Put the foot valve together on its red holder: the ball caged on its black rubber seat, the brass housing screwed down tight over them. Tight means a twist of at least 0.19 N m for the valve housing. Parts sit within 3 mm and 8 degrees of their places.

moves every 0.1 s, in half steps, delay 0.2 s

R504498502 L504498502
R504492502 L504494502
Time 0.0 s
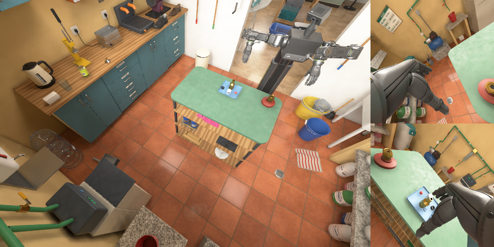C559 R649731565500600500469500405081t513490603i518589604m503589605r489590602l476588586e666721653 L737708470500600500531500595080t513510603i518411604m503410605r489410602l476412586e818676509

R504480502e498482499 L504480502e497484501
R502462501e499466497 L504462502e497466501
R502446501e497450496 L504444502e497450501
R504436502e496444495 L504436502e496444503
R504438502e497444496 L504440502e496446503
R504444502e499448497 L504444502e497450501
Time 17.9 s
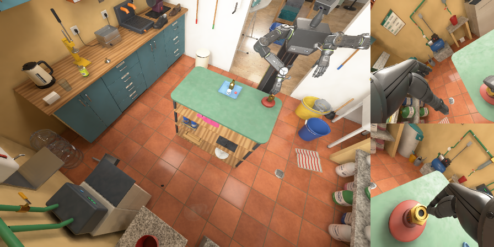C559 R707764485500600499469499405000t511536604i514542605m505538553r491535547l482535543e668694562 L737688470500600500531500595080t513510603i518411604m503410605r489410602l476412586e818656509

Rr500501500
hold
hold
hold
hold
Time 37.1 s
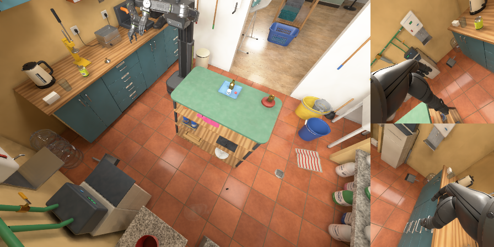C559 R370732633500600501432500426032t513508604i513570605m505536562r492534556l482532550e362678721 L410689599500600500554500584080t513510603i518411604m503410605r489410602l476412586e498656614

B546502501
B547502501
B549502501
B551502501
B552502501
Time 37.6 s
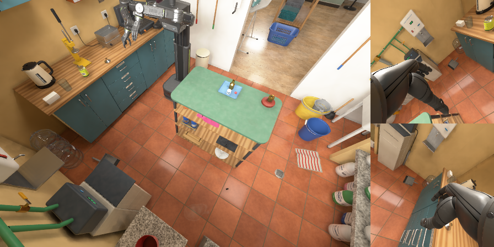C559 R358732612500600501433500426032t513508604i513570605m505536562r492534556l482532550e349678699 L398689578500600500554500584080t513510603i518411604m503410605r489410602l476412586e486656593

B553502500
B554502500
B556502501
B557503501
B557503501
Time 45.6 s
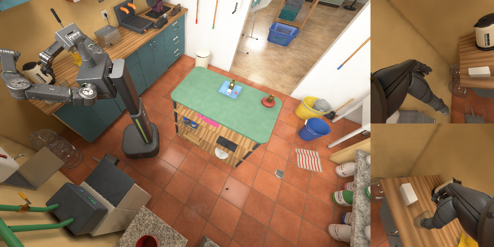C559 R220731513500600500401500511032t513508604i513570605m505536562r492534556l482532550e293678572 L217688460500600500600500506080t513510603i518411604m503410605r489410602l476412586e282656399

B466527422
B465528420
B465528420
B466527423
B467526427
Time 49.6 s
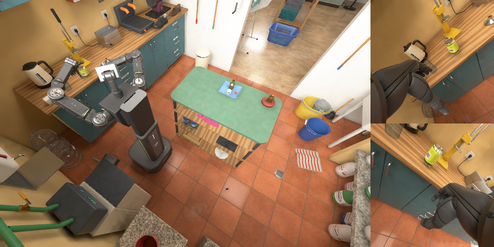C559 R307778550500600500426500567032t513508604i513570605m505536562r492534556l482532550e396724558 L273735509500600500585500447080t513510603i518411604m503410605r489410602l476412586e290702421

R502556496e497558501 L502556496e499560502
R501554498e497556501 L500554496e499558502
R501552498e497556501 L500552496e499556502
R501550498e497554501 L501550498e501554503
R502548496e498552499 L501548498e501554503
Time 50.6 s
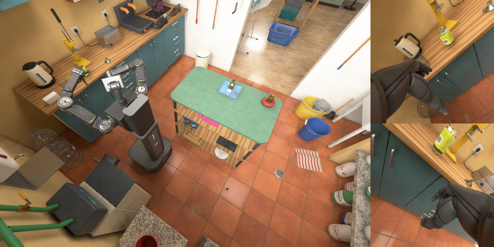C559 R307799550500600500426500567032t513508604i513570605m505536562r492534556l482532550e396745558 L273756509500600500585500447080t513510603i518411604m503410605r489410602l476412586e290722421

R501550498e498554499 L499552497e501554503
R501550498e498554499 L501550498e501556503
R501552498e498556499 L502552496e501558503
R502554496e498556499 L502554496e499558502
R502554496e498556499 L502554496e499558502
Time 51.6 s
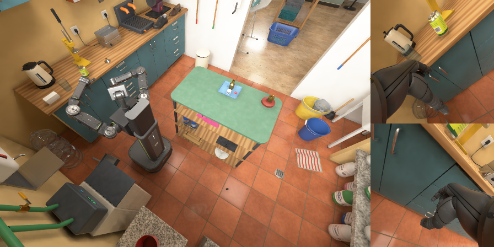C559 R307822550500600500426500567032t513508604i513570605m505536562r492534556l482532550e396767558 L273778509500600500585500447080t513510603i518411604m503410605r489410602l476412586e290745421

R499534497e498542499 L500534496e503546504
R501526498e498532499 L499526497e503534504
R501516498e498522499 L501518498e501522503
R501510498 L501510498
hold
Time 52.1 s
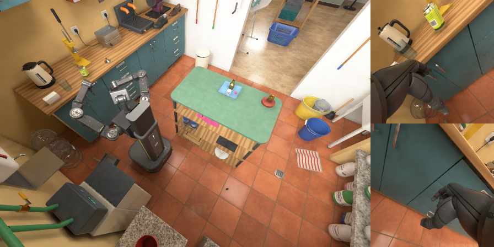C559 R307830550500600500426500567032t513508604i513570605m505536562r492534556l482532550e396777557 L273787509500600500585500447080t513510603i518411604m503410605r489410602l476412586e290755421

hold
hold
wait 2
R501504498 L502506496
R501512498e498514499 L502512496e499516502
R501520498e498522499 L500522496e499526502
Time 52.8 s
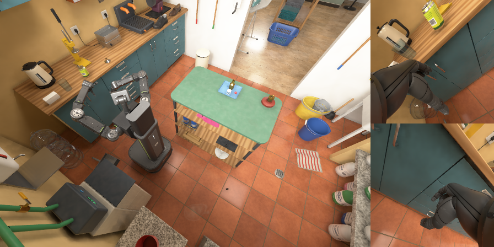C559 R307832550500600500426500567032t513508604i513570605m505536562r492534556l482532550e396778558 L273789509500600500585500447080t513510603i518411604m503410605r489410602l476412586e290756421

R501528498e498532499 L499530497e501534503
R501536498e498540499 L501536498e501540503
R502544496e497548501 L501544498e501548503
R501552498e497554501 L501552498e499554502
R499560497e496556500 L501560498e497558501
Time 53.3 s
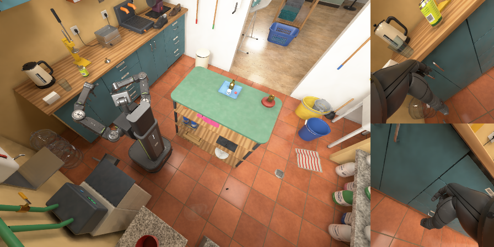C559 R307838550501600500426500567032t513508604i513570605m505536562r492534556l482532550e396784558 L273795509500600500585500447080t513510603i518411604m503410605r489410602l476412586e290762421

R499562497e496558500 L501562498e497558501
R501560498e497558501 L502560496e497558501
R501554498e498556499 L502554496e499556502
R501554498e498556499 L499554497e499558502
R501554498e498556499 L499554497e499558502
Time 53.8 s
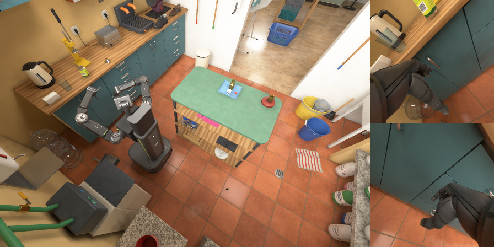C559 R307851550500600500426500567032t513508604i513570605m505536562r492534556l482532550e396796558 L273808509500600500585500447080t513510603i518411604m503410605r489410602l476412586e290774421

R501554498e498556499 L499556497e499558502
R501554498e498556499 L501554498e499558502
R501552498e498554499 L501552498e501556503
R501552498e498556499 L501552498e501556503
R499554497e497558501 L501556498e499558502
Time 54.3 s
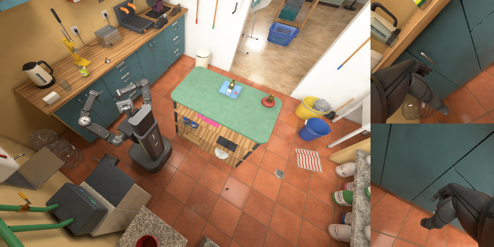C559 R307862550500600500426500567032t513508604i513570605m505536562r492534556l482532550e396808558 L273819509500600500585500447080t513510603i518411604m503410605r489410602l476412586e290786421

R499554497e497556501 L501554498e499556502
R501548498e498552499 L501550498e499554502
R501548498e498550499 L501546498e501552503
R501550498e498552499 L501550498e499554502
R501550498e498552499 L501548498e499552502
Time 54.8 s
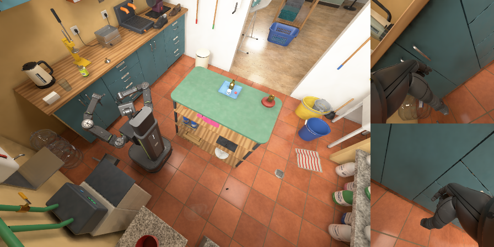C559 R307872550500600500426500567032t513508604i513570605m505536562r492534556l482532550e396817558 L273829509500600500585500447080t513510603i518411604m503410605r489410602l476412586e290795421

R501548498e498550499 L501550498e499552502
R501548498e498550499 L500550496e500552500
R501552498e498554499 L500554496e500556500
R501554498e498558499 L499554497e501558503
R500556500e498560499 L501554498e501560503
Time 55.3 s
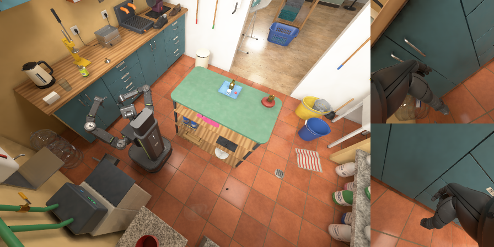C559 R307883550500600500426500567032t513508604i513570605m505536562r492534556l482532550e396827558 L273840509500600500585500447080t513510603i518411604m503410605r489410602l476412586e290805421

R500556500e497560501 L501556498e501560503
R500556500e497560501 L501558498e499560502
R499554497e497556501 L501554498e499558502
R499552497e497554501 L501554498e499556502
R501550498e498552499 L501550498e501554503
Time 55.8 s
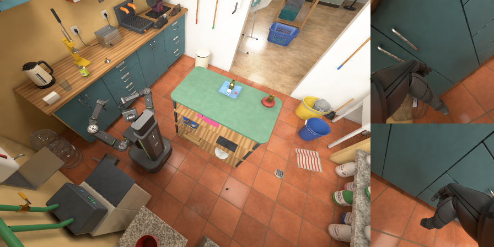C559 R307896550501600500426500567032t513508604i513570605m505536562r492534556l482532550e396841558 L273853509500600500585500447080t513510603i518411604m503410605r489410602l476412586e290819421

R501554498e498556499 L501554498e499556502
R501554498e498556499 L501554498e499556502
R501552498e498556499 L501552498e499556502
R501552498e498554499 L501552498e499556502
R501550498e498554499 L501550498e501554503
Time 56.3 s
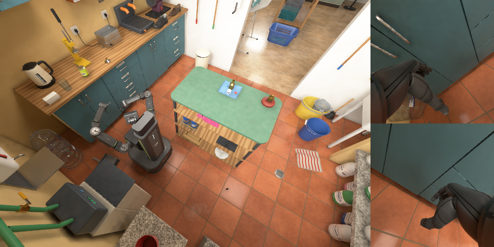C559 R307906550500600500426500567032t513508604i513570605m505536562r492534556l482532550e396850558 L273863509500600500585500447080t513510603i518411604m503410605r489410602l476412586e290828421

R500552500e498554499 L501552498e501556503
R500554500e498556499 L499554497e499558502
R500554500e498556499 L499556497e499558502
R501554498e498556499 L501554498e499556502
R501550498e498554499 L501550498e501554503
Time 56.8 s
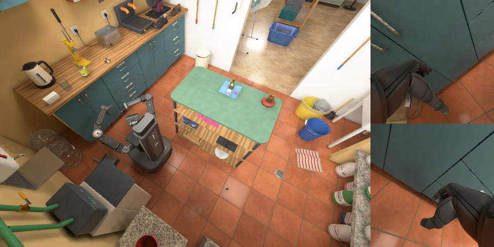C559 R307919550501600500426500567032t513508604i513570605m505536562r492534556l482532550e396864558 L273876509500600500585500447080t513510603i518411604m503410605r489410602l476412586e290842421

R501544498e500552500 L500544500e503552504
R500534500e500546500 L500536500e503546504
R500526500e498536499 L501528498e503536504
R500518500 L501518498e502524501
hold
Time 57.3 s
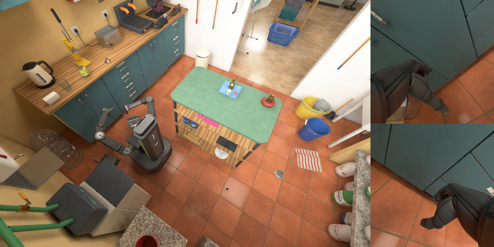C559 R307928550500600500426500567032t513508604i513570605m505536562r492534556l482532550e396874558 L273885509500600500585500447080t513510603i518411604m503410605r489410602l476412586e290852421

hold
hold
hold
L490504481500492500500e499492486
L478508461500486500500e496482469
L464512436500480500500e497470446
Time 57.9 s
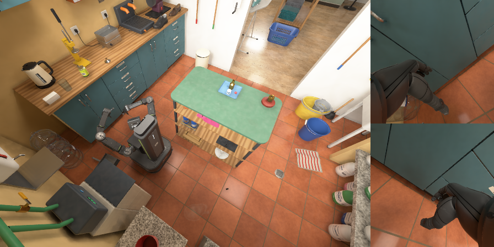C559 R307929550500600500426500567032t513508604i513570605m505536562r492534556l482532550e396875558 L273886509500600500585500447080t513510603i518411604m503410605r489410602l476412586e290853421

L454514417500478500500e498464431
L443518399500478500500e502460415
L436520387500478500500e508456409
L431522379500478500500e507466406
L428522376500478500500e501484405
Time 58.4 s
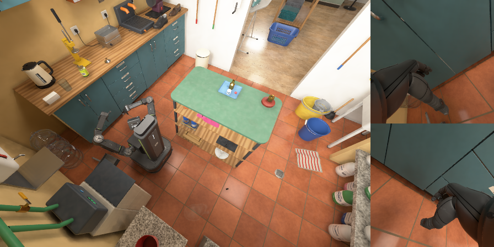C559 R307929550500600500426500567032t513508604i513570605m505536562r492534556l482532550e396875558 L263889492500600500592500461080t513510603i518411604m503410605r489410602l476412586e291845406

L429522374498478499500
L429524374498478499500
L430524377498476499500
L430524377498476499500
L430522377500478500500e498528419
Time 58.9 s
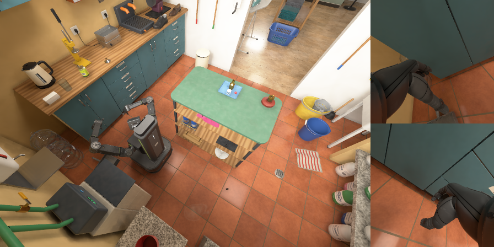C559 R307929550500600500426500567032t513508604i513570605m505536562r492534556l482532550e396875558 L250894468500600500597500474080t513510603i518411604m503410605r489410602l476412586e290844390

L430524377500478500500e498536419
L430524377499478502500e499540425
L430524377497478501500
L430522377497478501500
L430522377500478500500
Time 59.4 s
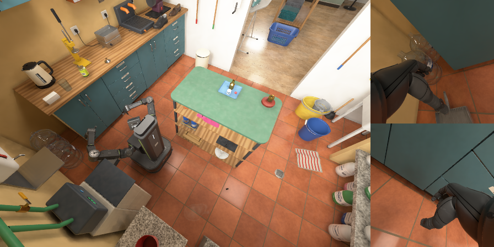C559 R307929550501600500426500567032t513508604i513570605m505536562r492534556l482532550e396875558 L234899440500600500600500492080t513510603i518411604m503410605r489410602l476412586e290853368

L430522377500476500500
L432522380499476502500
L437520392497478501500e506526467
L448518407497478501500e505518478
L459512428499478502500e501510489
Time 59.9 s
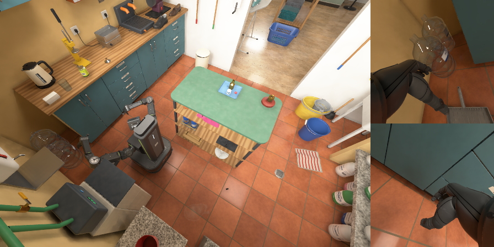C559 R307929550501600500426500567032t513508604i513570605m505536562r492534556l482532550e396875558 L221904417500600501600500506080t513510603i518411604m503410605r489410602l476412586e291860359

L469508447499478502500
L483504468
L492502485
hold
L500498500500498500500
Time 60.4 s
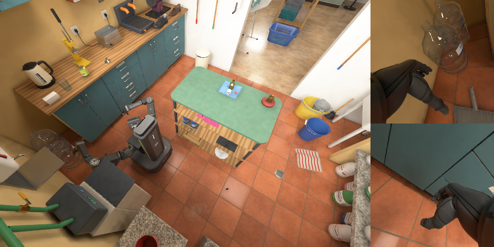C559 R307929550501600500426500567032t513508604i513570605m505536562r492534556l482532550e396875558 L214906404500600500598500520080t513510603i518411604m503410605r489410602l476412586e291863355

L500498500
hold
hold
R516512495494502494500 L518502521500510500500
R534526491488504489500 L537506542500520500500
R552538487482506483500 L552508559500528500500
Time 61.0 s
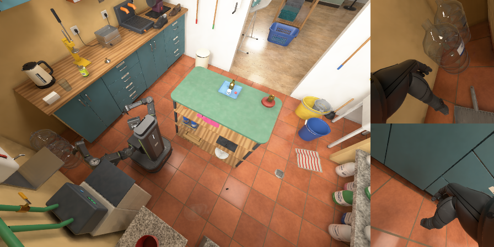C559 R307929550501600500426501567032t513508604i513570605m505536562r492534556l482532550e396875558 L214907404500600500598500520080t513510603i518411604m503410605r489410602l476412586e291863355

R558542488478508482500 L559508568500532500500
R562546485476508481500 L562510571500534500500
R563548484475508478500 L564512575500536500500
R566550483474508477500 L567512579500536500500
R568552484474508477500 L570512582501538498500
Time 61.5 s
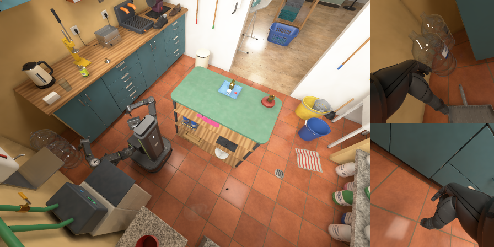C559 R319938546513598485431520569032t513508604i513570605m505536562r492534556l482532550e402879559 L225909418500600499600500498080t513510603i518411604m503410605r489410602l476412586e292864355

R570554483472508476500 L573512584501538498500
R573556482472510476500e529514502 L575514585501540498500
R575558483473510474500e529516502 L576514588503542499500
R575558483473510474500 L576516590503542499500e483502532
R577558482471510473500 L578514591501542498500e479508536
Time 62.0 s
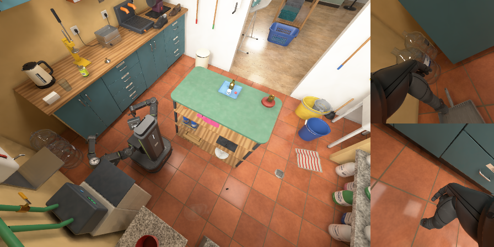C559 R334950542528590465441545567032t513508604i513570605m505536562r492534556l482532550e408883560 L240912436500600499596500471080t513510603i518411604m503410605r489410602l476412586e290862358

R577560482470510475500 L578516591501542498500e477506542
R577560482470510475500 L578514591501544498500e479498548
R577560482470508475500 L578514591502544501500e483490554
R576560481473508474500 L577514589502542501500
R576560481473508474500 L576516588501542498500
